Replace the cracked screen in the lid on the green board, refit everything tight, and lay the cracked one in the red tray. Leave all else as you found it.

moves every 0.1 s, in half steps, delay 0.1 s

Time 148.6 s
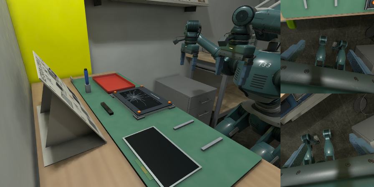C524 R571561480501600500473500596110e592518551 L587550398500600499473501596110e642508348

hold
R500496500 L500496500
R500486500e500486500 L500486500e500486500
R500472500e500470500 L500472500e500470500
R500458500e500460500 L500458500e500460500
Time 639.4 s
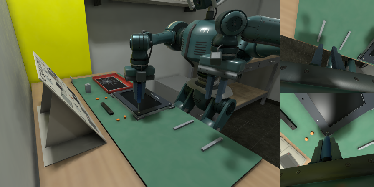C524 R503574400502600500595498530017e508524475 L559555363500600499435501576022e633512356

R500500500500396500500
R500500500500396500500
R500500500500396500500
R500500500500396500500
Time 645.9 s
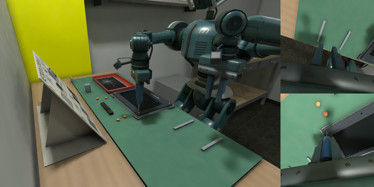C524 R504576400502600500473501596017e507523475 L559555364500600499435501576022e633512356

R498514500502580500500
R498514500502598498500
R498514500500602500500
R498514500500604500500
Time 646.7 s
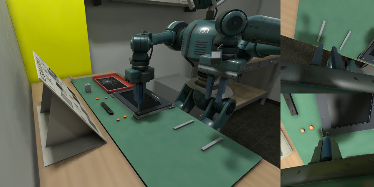C524 R503576400502600500587499550017e508525475 L559555364500600499435501576022e633512356

R500512500500604500500
R500512500500604500500
R500512500500604500500
R500512498500602498500
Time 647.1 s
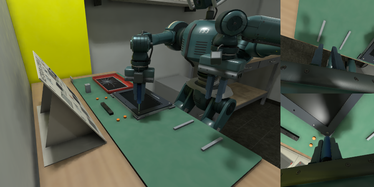C524 R503576400501600500597499477017e508525475 L559555364500600499435501576022e633512356

R500512498500602498500
R500512498500604500500
R500512498500604500500
R500512498500604498500
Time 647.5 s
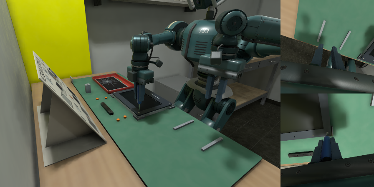C524 R503576400501600501547500412017e508525474 L559555364500600499435501576022e633512356

R500512498498602498500
R500512498498602500500
R500512498500596500500e502518504
R498512500500562500500
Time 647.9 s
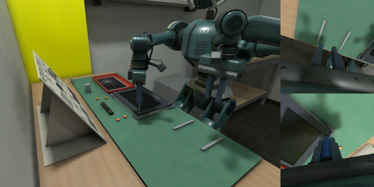C524 R503576400502600500484500401017e508526475 L559555364500600499435501576022e633512356

R498512498500524500500
hold
hold
R498508500500500500500
R498504500500498500500
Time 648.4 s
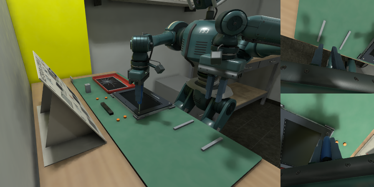C524 R503576400502600501466501406017e509527474 L559555364500600499435501576022e633512356

R498502500500492500500
R498500500498484500500
R500498500498480500500
R500496500500480500500
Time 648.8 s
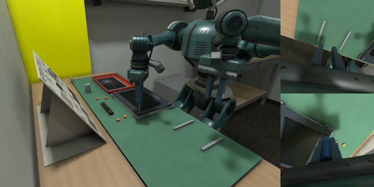C524 R503576400502600500475500403017e508527475 L559555363500600499435501576022e633512356

R500494500500488500500
R500498500500496500500
hold
R500500500
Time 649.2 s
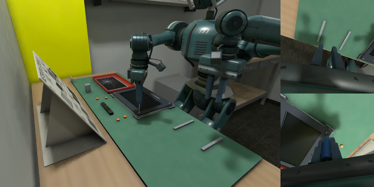C524 R503575400502600500482500402017e508527475 L558555363500600499435501576022e633512356

R500498500
R500488500
R498480500
R498484500
hold
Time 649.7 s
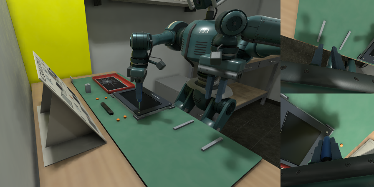C524 R503572400502600500482500402017e508525475 L559555363500600499435501576022e633512356

hold
hold
R500500498500454500500
R500500498500408500500
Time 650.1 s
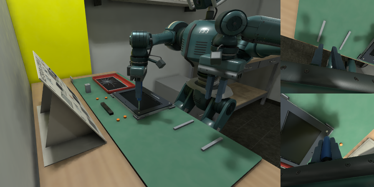C524 R503572400502600500486500401017e508525475 L558555363500600499435501576022e633512356

R500500500500392500500
R500500500500392500500
R500500498500390500500
R502500498500390500500
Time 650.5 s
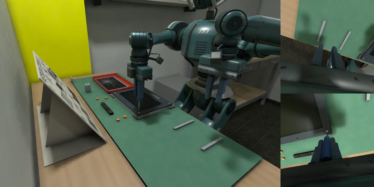C524 R503572399502600500570499428017e508524474 L558555363500600499435501576022e633512356

R502500500500390500500
R502500500500390500500
R500500500500392500500
R500500500498400500500
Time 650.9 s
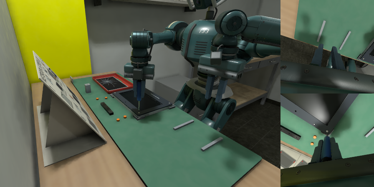C524 R503572399502600501600498502017e508523474 L558555363500600499435501576022e633512356

R500500500498436500500
R500500500500476500500
hold
hold
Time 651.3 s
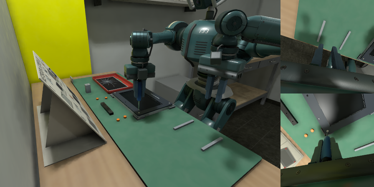C524 R503572399502600500595498531017e508522474 L559555363500600499435501576022e633512356

R483496517500492500500
R465494531500482500500
R447492546500474498500
R438490554500468498500
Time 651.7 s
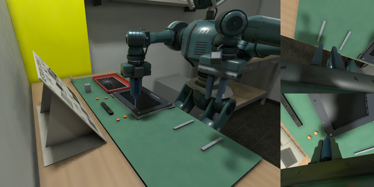C524 R498571404502600500592498539017e505522478 L558555363500600499435501576022e633512356

R432488560500466500500
R432488560500466500500
R434490560500466500500
R434490560502464500500
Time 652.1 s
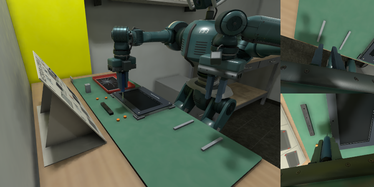C524 R483569416502600499579499561017e495522489 L558555363500600499435501576022e633512356

R432488560502464500500
R432488558500466500500
R432490558500466500500
R432490560500466500500
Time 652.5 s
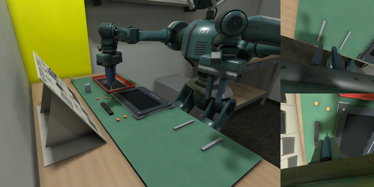C524 R468567429502600500560499580017e490520500 L559555363500600499435501576022e633512356

R432490560500466500500
R432488560500464500500
R432488558500464500500
R432490560500466500500
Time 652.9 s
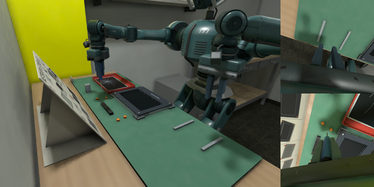C524 R453565442503600500537499593017e487519508 L558555363500600499435501576022e633512356

R434494560500466500500
R434498560500464502500
R436500556500466502500
R444500550502470500500
